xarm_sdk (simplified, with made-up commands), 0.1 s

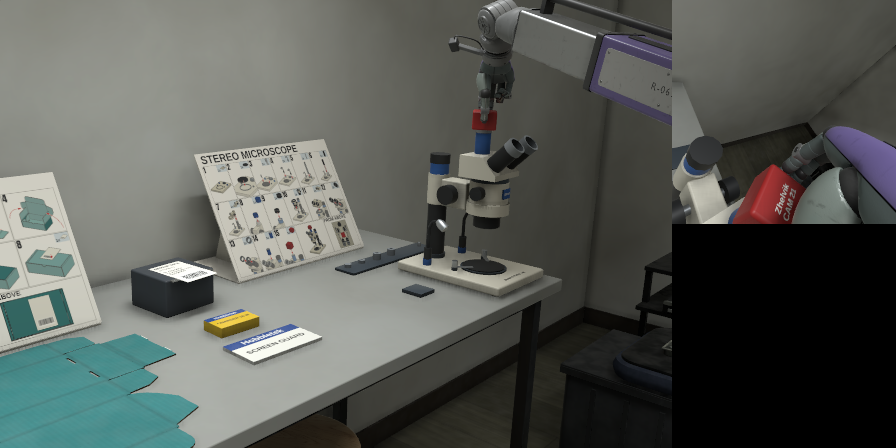R 657 -447 369, 0 0 -100, 33 -94 0, 47, tips 15 15 122, 24 77 123, 7 77 123, -9 30 72, -16 30 62. Base. Camera 62 1126 530, 51 -83 -24, -85 -53 3
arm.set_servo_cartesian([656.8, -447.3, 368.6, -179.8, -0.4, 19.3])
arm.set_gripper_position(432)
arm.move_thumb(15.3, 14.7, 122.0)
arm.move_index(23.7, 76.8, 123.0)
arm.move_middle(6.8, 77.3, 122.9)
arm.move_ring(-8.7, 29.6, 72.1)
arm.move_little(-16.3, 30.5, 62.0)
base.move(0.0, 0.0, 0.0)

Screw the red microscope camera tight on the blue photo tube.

arm.set_servo_cartesian([656.6, -447.0, 368.6, -180.2, 0.2, -10.5])
arm.set_gripper_position(309)
arm.move_thumb(15.2, 16.3, 121.5)
arm.move_index(23.7, 76.4, 123.0)
arm.move_middle(5.7, 76.9, 122.9)
arm.move_ring(-8.7, 30.2, 73.7)
arm.move_little(-16.3, 30.7, 63.6)
base.move(-0.1, 0.0, 0.0)
